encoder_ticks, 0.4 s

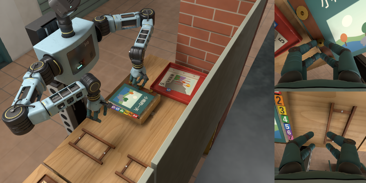R joints 95 66 -89 136 -84 93 -24, 341 -200 150, 0 0 -100, 8 -100 0, 31, tips 19 -24 131, 19 23 131, -19 24 131, -19 -23 131. L joints 92 50 -98 126 -93 84 -46, 370 137 91, 0 -1 -100, -54 -84 1, 14, tips 19 15 130, 19 -15 130, -19 -6 127, -19 5 127. Torso joints 673. Base. Camera 901 -709 1048, -38 59 -71, 86 50 -5
3131,2797,1038,3592,1088,3102,1771,31,19,-24,131,19,23,131,-19,24,131,-19,-23,131,3092,2612,938,3482,993,3002,1523,14,19,15,130,19,-15,130,-19,-6,127,-19,5,127,673,0,0,2048

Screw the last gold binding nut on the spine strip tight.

3133,2796,1040,3591,1092,3104,1771,31,19,-24,131,19,23,131,-19,23,131,-19,-23,131,3102,2617,932,3443,1004,2997,786,0,19,-1,123,19,12,116,-19,9,118,-19,-10,119,672,0,0,2048
